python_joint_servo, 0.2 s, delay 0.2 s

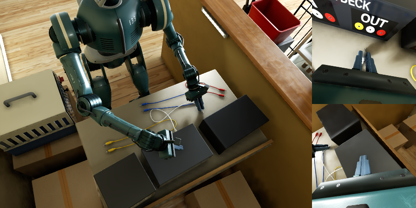R joints 62 3 -44 54 68 -66 -39, 637 58 901, 25 67 -71, 94 -35 0, 0. L joints -9 26 -3 118 8 -63 25, 457 318 760, 70 10 -71, 15 -99 0, 11. Torso joints 354. Base. Camera 823 -215 1834, -40 26 -88, 44 90 6
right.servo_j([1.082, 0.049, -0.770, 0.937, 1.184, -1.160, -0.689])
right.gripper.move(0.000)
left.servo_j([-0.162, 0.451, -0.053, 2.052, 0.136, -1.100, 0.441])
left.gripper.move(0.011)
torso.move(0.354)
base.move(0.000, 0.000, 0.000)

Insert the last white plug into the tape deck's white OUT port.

left.servo_j([-0.160, 0.451, -0.055, 2.046, 0.141, -1.102, 0.440])
left.gripper.move(0.026)
